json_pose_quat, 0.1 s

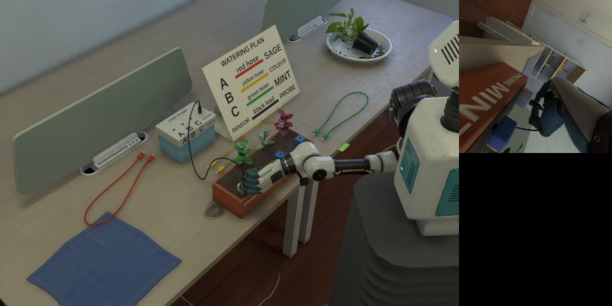R 449 -289 132, 87 -42 -25, 40 91 -12, 1, tips 17 35 105, 19 56 108, 7 45 63, -10 43 56, -22 42 51. Base. Camera 539 855 1296, -4 -74 -68, -100 5 0
{"arm": {"position": [0.449, -0.289, 0.132], "rotation": [0.586, 0.127, 0.781, -0.171], "gripper": 0.001, "thumb": [0.017, 0.035, 0.105], "index": [0.019, 0.056, 0.108], "middle": [0.007, 0.045, 0.063], "ring": [-0.010, 0.043, 0.056], "little": [-0.022, 0.042, 0.051]}, "base": [0.000, 0.000, 0.000]}

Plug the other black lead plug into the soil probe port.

{"arm": {"position": [0.447, -0.292, 0.120], "rotation": [0.581, 0.125, 0.785, -0.173], "gripper": 0.000, "thumb": [0.020, 0.053, 0.094], "index": [0.024, 0.034, 0.091]}}
